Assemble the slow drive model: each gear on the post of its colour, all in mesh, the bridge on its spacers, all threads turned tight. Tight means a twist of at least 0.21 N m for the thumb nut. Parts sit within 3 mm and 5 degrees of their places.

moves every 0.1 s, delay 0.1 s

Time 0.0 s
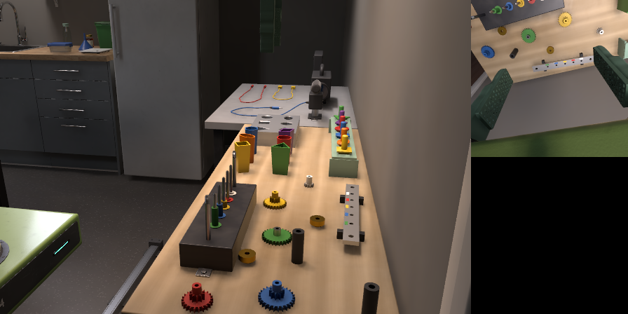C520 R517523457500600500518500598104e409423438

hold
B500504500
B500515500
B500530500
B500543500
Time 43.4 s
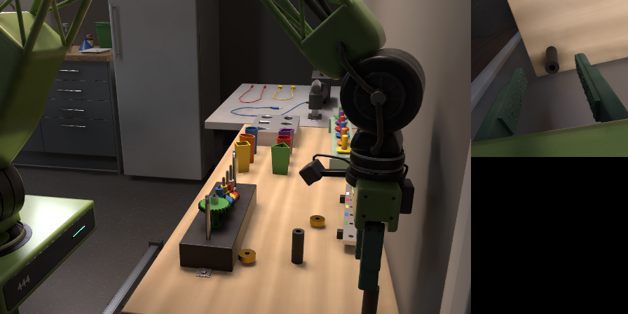C520 R545589377500600500518500598060e465450411

R503506499500500500486
R507512499500500500472
R507515499
R504514500
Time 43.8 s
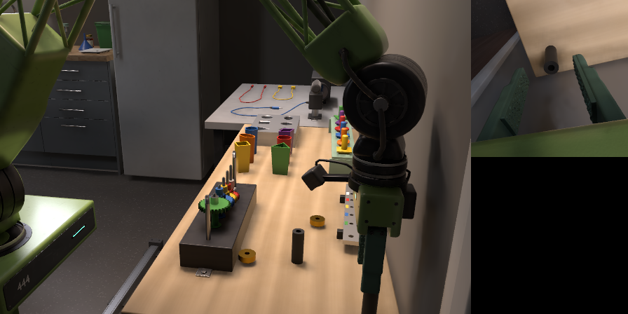C520 R547592377500600500518500598050e467451410

R502513500
R501514500
R500509500
R500504500
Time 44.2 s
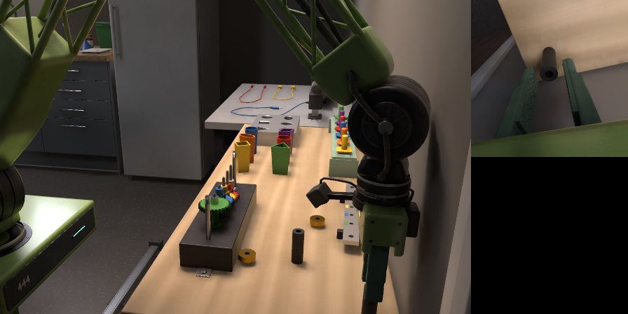C520 R548598377500600500518500598032e471454409

hold
R500500500500500500468
hold
hold
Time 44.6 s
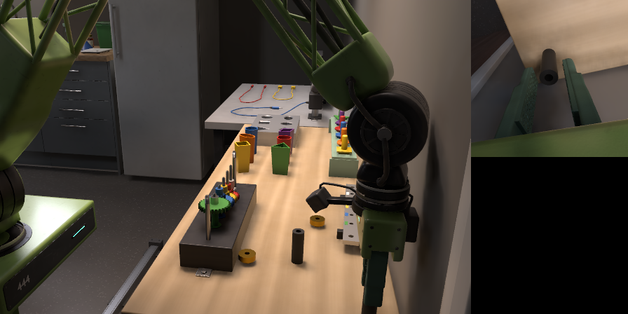C520 R548599377501600500518500598032e471455409

hold
hold
hold
hold
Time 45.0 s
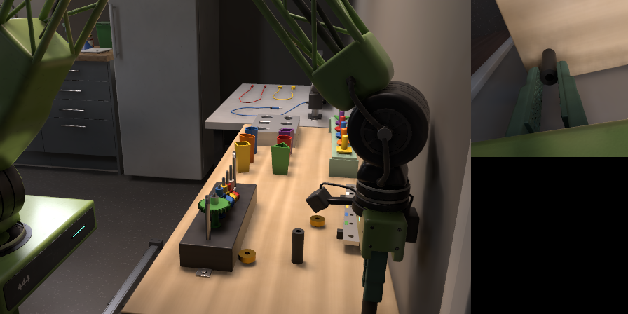C520 R548599377500600500518500598019e471455409

hold
R494490504
R486480509
R474473517
R467474522
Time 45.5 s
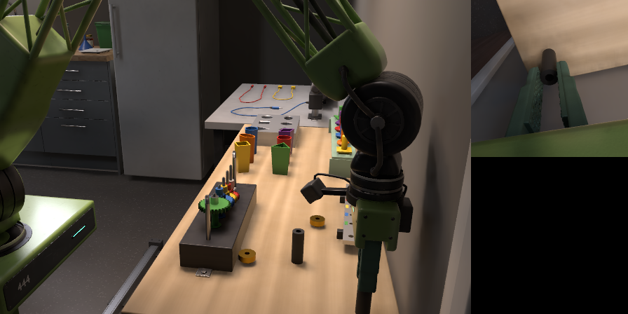C520 R545595379501600500518500598019e467451411

R461473525
R461474526
R461476526
R460476527
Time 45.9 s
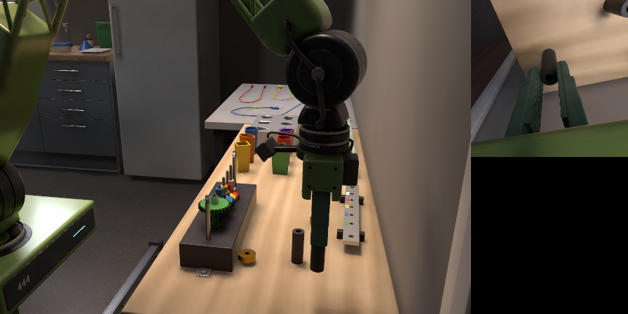C520 R529583389501600499518500598019e451440419

R459477527
R459477526
R460478526
R460479527
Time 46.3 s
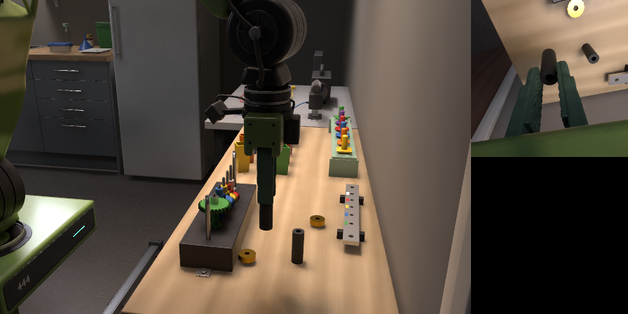C520 R511573400501600499518500598019e432430428

R461482527
R464486524
R475496516
R487505509
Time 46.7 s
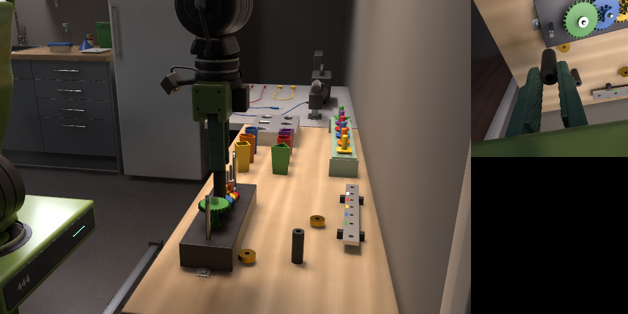C520 R494565412501600499518500598019e412423437

R496507503
hold
hold
hold
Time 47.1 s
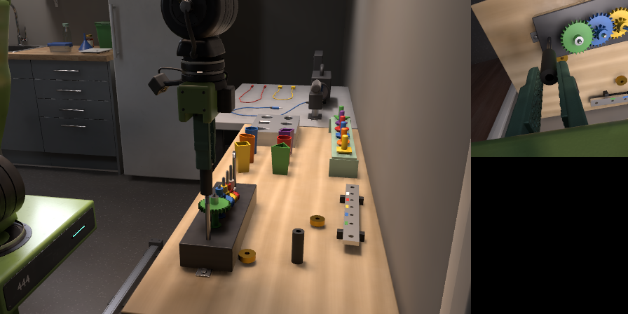C520 R490567414501600500518500598019e411423438

R500501500
R500502500
R500503501
R500503501
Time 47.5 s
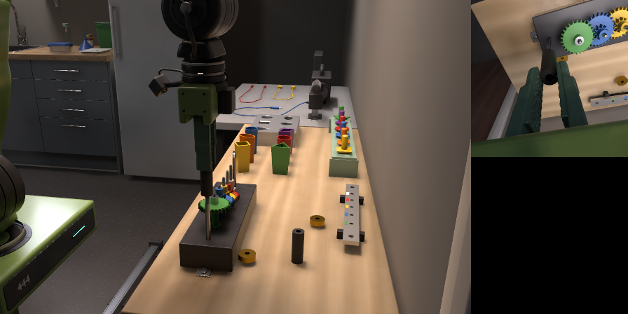C520 R490568414500600500518500598019e411423438

R500504500
R500504499
hold
R500501500
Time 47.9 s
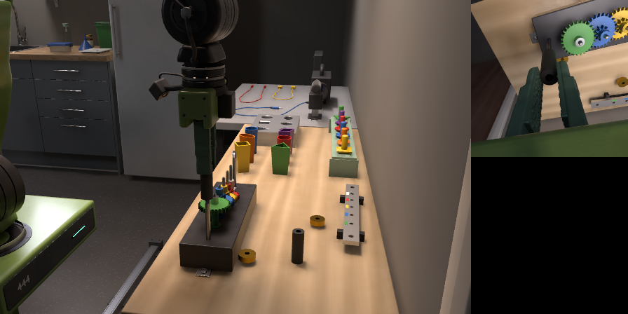C520 R490569414500600500518500598019e412423437

hold
hold
R500511500
R500522500
R501530500
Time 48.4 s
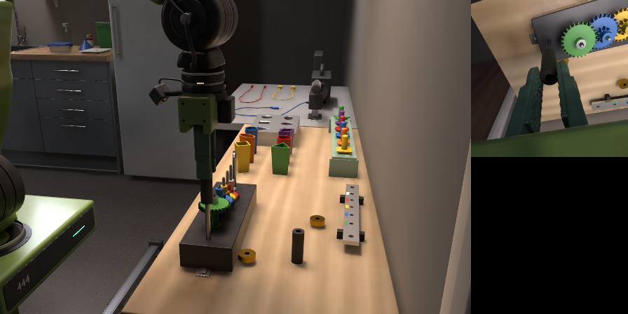C520 R490572414500600500518500598020e414424437

R500533500
R500530500
R500523500
R500514500
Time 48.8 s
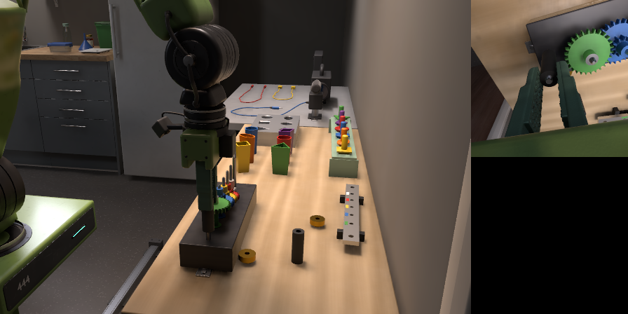C520 R490586414500600500518500598019e425427433

hold
R500501500
R500500500
hold
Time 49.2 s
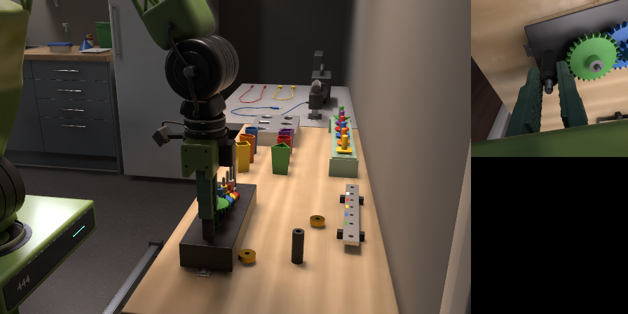C520 R490588414500600500518500598019e429428432

hold
hold
R500500500500500500510
hold
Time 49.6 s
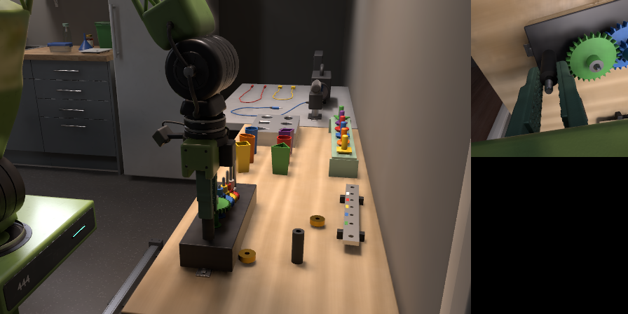C520 R490588414500600500518500598019e429428432

hold
hold
R500498500
R501488500
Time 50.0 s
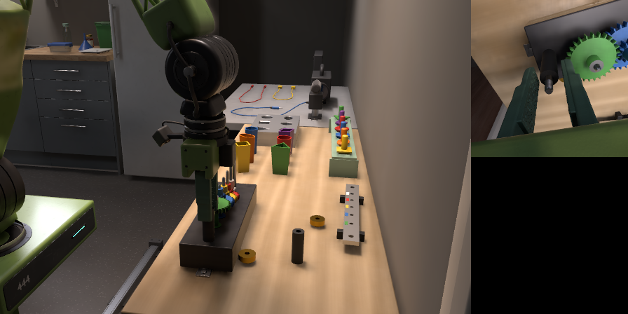C520 R490588414500600500518500598029e429428432

R504479501
R521482501
R540493501500500500509
R550503501
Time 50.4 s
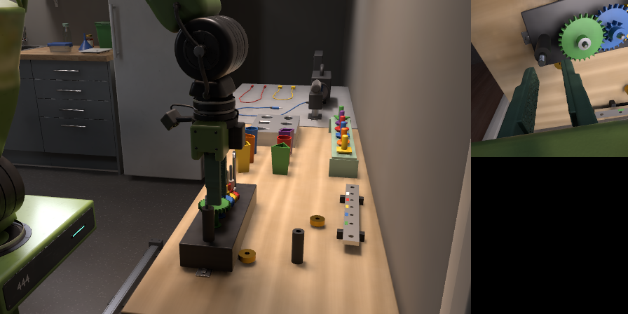C520 R497581414501600500518500598029e425427434

R550508502500500500523
R549512501
R546514501500500500515
R534514501
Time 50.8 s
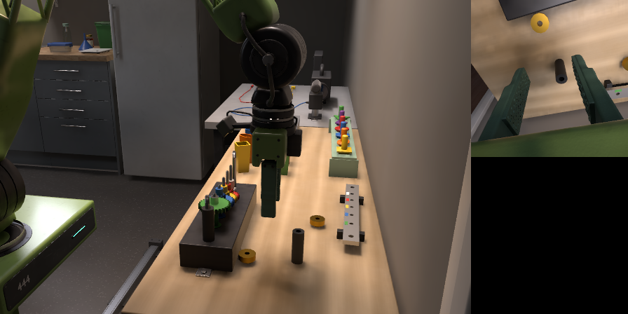C520 R518585415500600500518500598055e442434433

R521514500
R509508500
hold
hold
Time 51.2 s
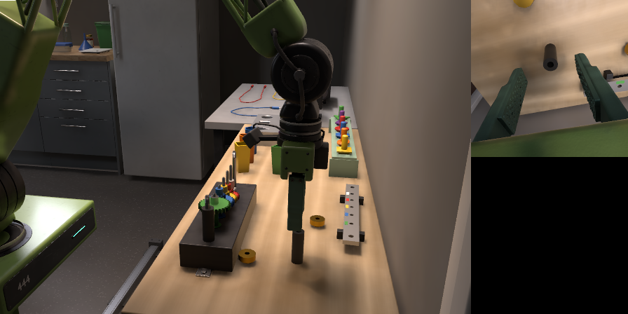C520 R526589415500600500518500598060e453439432

hold
R502509499500500500479
R504518499500500500472
R504522499
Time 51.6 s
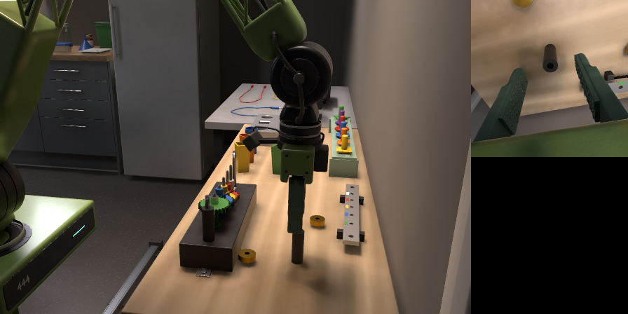C520 R527592415500600500518500598055e454439431

R501518500
R501512500
R501506500
R500501500
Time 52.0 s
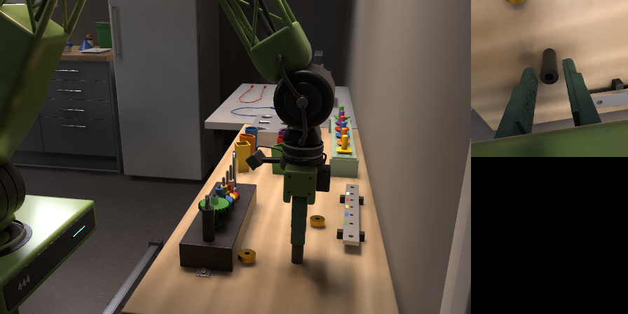C520 R528599415500600500518500598032e460443430

hold
R500500500500500500468
hold
hold
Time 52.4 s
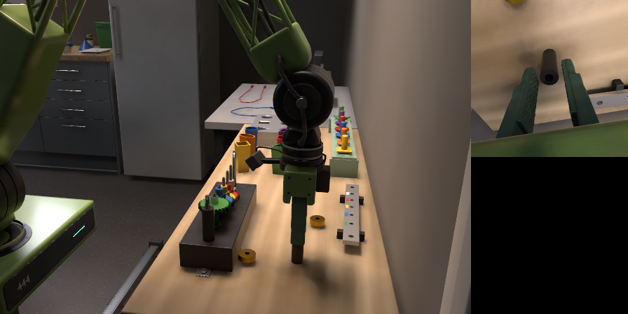C520 R528599415500600500518500598025e460443430

hold
hold
hold
hold
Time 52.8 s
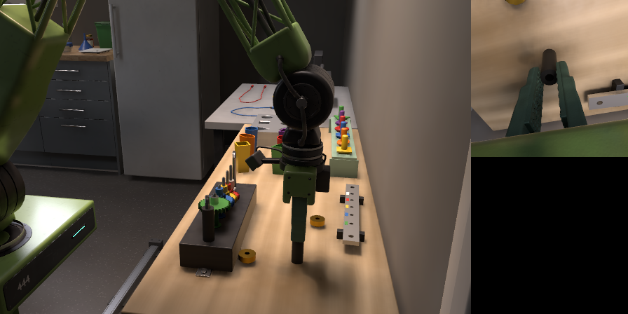C520 R528599415500600500518500598018e460443430

hold
R497491505
R494481512
R489474523
R485474532
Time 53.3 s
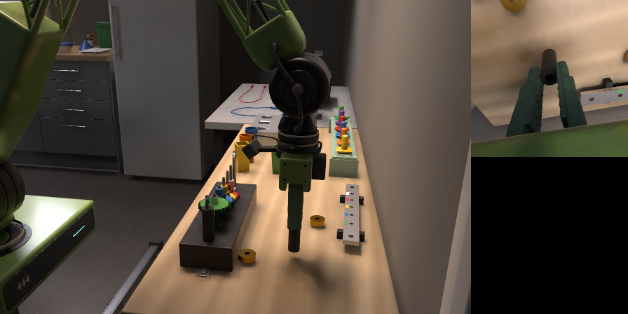C520 R526594419500600500518500598018e456441432

R481473537
R481474538
R481475538501500500500
R481476539
